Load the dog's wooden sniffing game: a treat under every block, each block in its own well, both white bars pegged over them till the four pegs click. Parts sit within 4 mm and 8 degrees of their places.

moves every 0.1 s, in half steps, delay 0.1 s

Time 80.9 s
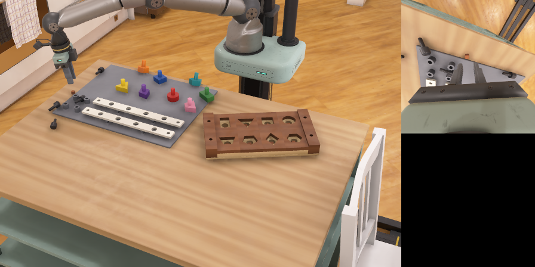C537 R375757683512599499505501600025e454684707

R499520496
R500528497
R500532500
R499532498
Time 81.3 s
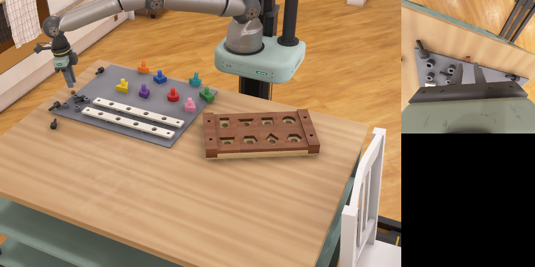C537 R375761682512599499506500600025e454686706

R499530498
R500522500
R501512502
R500504500
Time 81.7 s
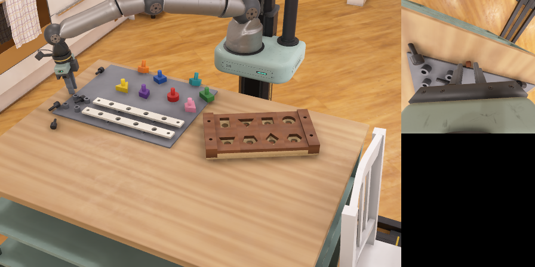C537 R375768682512599499506500600025e453689706

hold
R500500500
R500500500502500499485
hold
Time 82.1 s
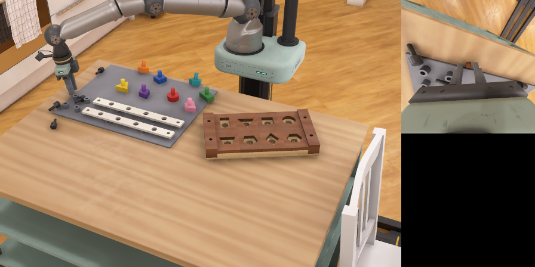C537 R375768682512599499506500600025e453689706

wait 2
R500500500500500500497
R500498500
R500492500
R503482500
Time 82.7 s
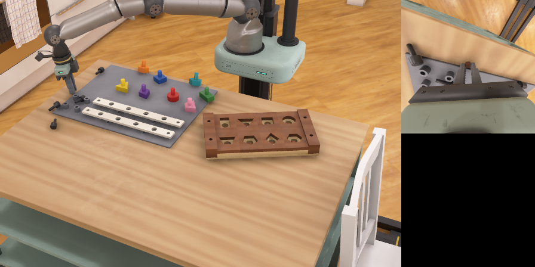C537 R375768682512599500506500600012e453690706

R509474498
R522464489
R538456483500498500500
R557450474
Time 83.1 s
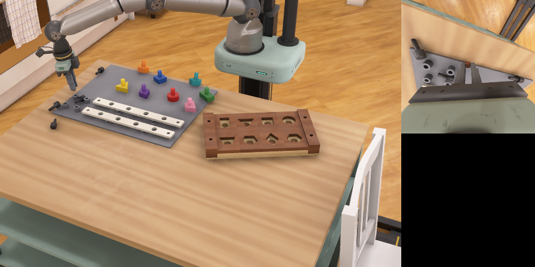C537 R377763681512599500506500600012e455684705

R572452466
R581458461
R588466460500498500500
R592476457
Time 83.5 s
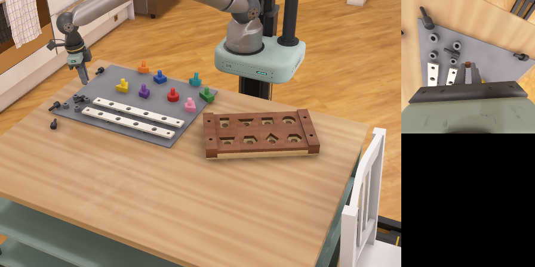C537 R392752675512599500505500600012e466665701

R594486455
R597494455502498499500
R597498455
R597500455499498498500
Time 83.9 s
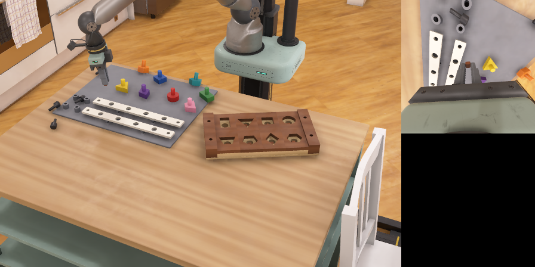C537 R413749665511599500503500600012e481651697

R596500455499498498500
R597498455500498500500
R596500455502498499500
R596500455502498499500
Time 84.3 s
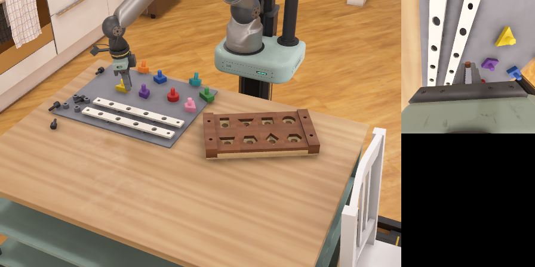C537 R434749655511599500502500600012e493643695

R597500455500498500500
R597500455
R596500455500498500500
R598500454
